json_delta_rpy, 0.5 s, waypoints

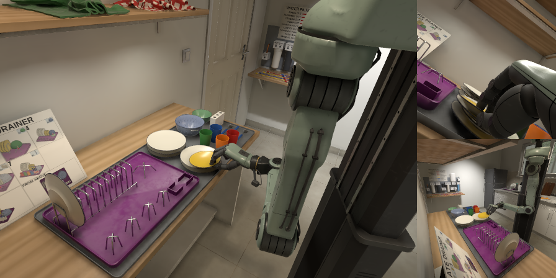R 300 -350 65, 70 -21 -68, 64 -24 73, 0, tips 20 44 147, 30 63 149, 8 61 149, -13 48 73. Base. Camera 243 544 726, 9 -85 -52, -98 -16 9

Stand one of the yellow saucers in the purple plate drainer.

{"arm": {"position": {"x": 31.2, "y": 21.1, "z": 72.4}, "rotation": {"roll": 2.4, "pitch": -8.8, "yaw": 5.3}, "thumb": {"thumb_x": 2.0, "thumb_y": 24.0, "thumb_z": -9.0}, "index": {"index_x": -3.0, "index_y": -12.3, "index_z": -4.3}, "middle": {"middle_x": -1.7, "middle_y": -11.8, "middle_z": -5.9}, "ring": {"ring_x": 0.0, "ring_y": 1.8, "ring_z": -4.5}}}
